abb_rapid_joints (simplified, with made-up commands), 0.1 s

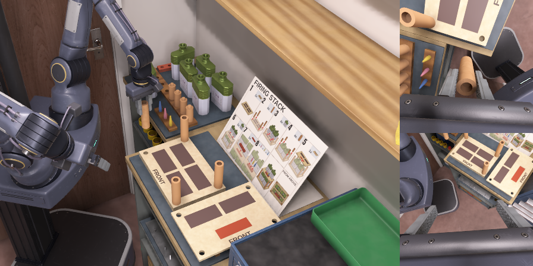R joints -9 -2 -33 81 13 100 -102, 349 -340 440, 10 53 -84, 98 -18 0, 110. L joints -19 13 -6 125 -24 49 -9, 336 172 188, 0 0 -100, -63 -78 0, 30. Torso joints 567. Base. Camera 789 -1114 1300, -14 73 -67, 98 20 1
T_ROB_R: MoveAbsJ [-9.2,-2.5,-33.2,81.0,12.6,100.3,-102.2], v10, fine, tool0;
T_ROB_R: g_MoveTo 110.0;
T_ROB_L: MoveAbsJ [-18.8,12.8,-5.7,125.5,-24.5,49.1,-8.7], v10, fine, tool0;
T_ROB_L: g_MoveTo 29.8;
Set_torso [566.8];
Set_base [0.0,0.0,0.0];

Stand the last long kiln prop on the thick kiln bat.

T_ROB_R: MoveAbsJ [-9.2,-2.5,-33.3,81.1,12.7,100.3,-102.3], v10, fine, tool0;
T_ROB_L: MoveAbsJ [-24.2,20.9,-5.4,123.2,-23.8,44.9,-9.5], v400, fine, tool0;
T_ROB_L: g_MoveTo 24.9;
